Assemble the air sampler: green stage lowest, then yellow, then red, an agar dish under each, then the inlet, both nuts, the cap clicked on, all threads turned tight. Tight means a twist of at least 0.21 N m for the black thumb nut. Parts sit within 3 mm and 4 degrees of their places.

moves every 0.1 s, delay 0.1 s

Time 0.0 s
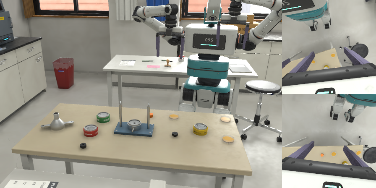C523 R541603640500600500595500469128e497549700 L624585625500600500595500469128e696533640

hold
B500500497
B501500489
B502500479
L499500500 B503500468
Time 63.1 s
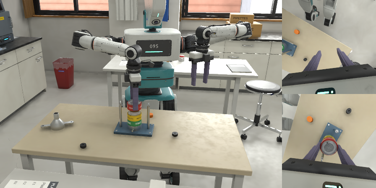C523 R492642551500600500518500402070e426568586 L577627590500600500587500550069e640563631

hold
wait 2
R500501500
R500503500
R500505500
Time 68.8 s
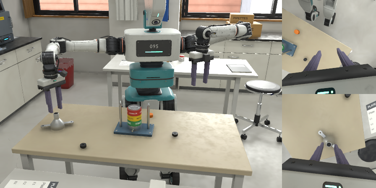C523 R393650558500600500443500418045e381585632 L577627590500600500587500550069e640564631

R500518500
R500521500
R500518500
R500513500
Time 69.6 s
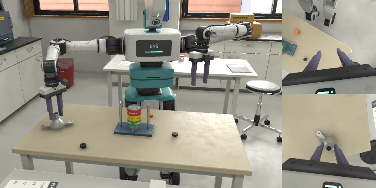C523 R393661558500600500443500418045e382587632 L577627590500600500587500550069e640564631

R500499500500500501470
hold
hold
hold
hold
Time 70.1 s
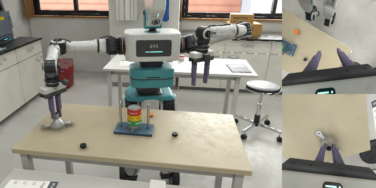C523 R393661558500600500443500418025e382587632 L577627590500600500587500550069e640564631

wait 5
R499501500
hold
hold
R501488500e501495500
R505474500500501500500e500493501
R516463498500502500500e501493499
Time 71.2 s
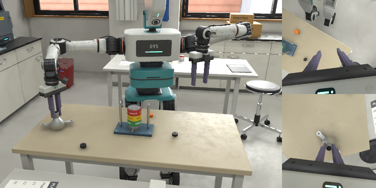C523 R393657557500600500443500418025e382586632 L577627590500600500587500550069e640564631

R527461498500504500500e503491493
R536463497500505500500e505488488
R541467497500505499500e507487484
R544471497501506499500e509484482
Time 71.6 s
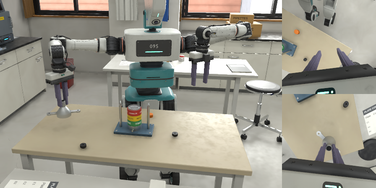C523 R405641557499600499438499422025e383582629 L577627590500600500587500550069e640563631

R545474497500506500500
R547476497500506500500
R547478497500506499500
R548479496500506499500
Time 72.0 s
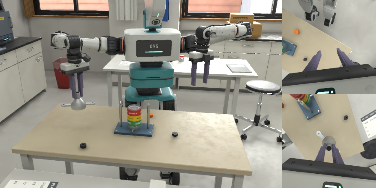C523 R425630555500600500431500428025e387575621 L577627590500600500587500550069e640563631

R548480496500506500500
R549480497500506500500e522479477
R549481497500506499500e524479478
R549482496500506499500e527480478
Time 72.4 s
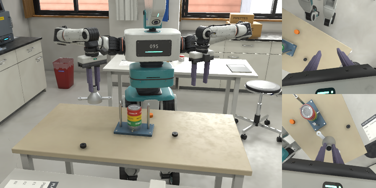C523 R446621554499600500424499435025e396567610 L577627590500600500587500550069e640563631

R549484496500507500500
R550486496500507500500
R551488496499506499500
R551491496499506499500
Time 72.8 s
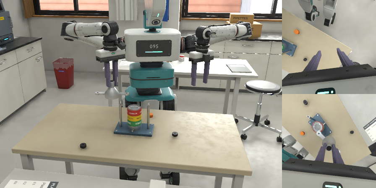C523 R468615553499600500418500443025e409559600 L577627590500600500587500550069e640564631

R550496496500506500500
R544508497500506500500e532493485
R534518498500505499500
R519522499
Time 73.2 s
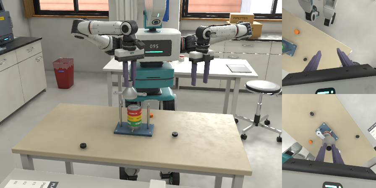C523 R488616551499600500413499450025e425555592 L577627590500600500587500550069e640563631

R507521499
R501512500499500500500
R499504500
hold
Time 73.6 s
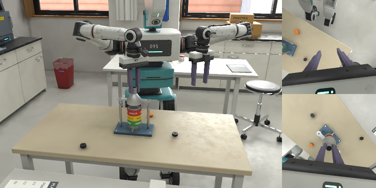C523 R492623551500600500413500452025e427557590 L577627590500600500587500550069e640563631

hold
hold
R500501500
R500503500501501500500
R500505500
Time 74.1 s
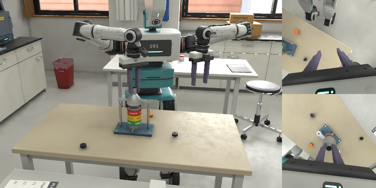C523 R492623551500600500412500452025e427557590 L577627590500600500587500550069e640563631

R500505500500500500500
R500505500
R500505500
R500505500
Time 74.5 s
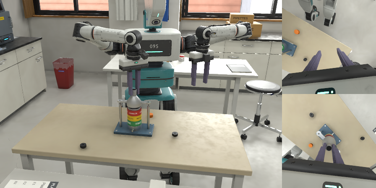C523 R492626551500600500412500452025e427559589 L577627590500600500587500550069e640563631

R500505500
R500505500
R500506500
R500506500
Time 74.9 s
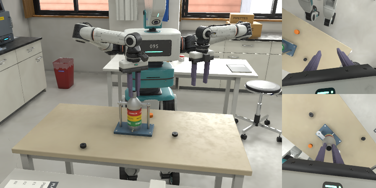C523 R492628551500600500412500452025e427560589 L577627590500600500587500550069e640563631

R500504500
hold
R500501500
hold
hold
R500501500500500500515
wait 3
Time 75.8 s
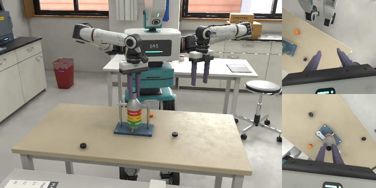C523 R492630551500600500412500452025e427560589 L577627590500600500587500550069e640563631

hold
hold
R500495500
R500482500500499500500
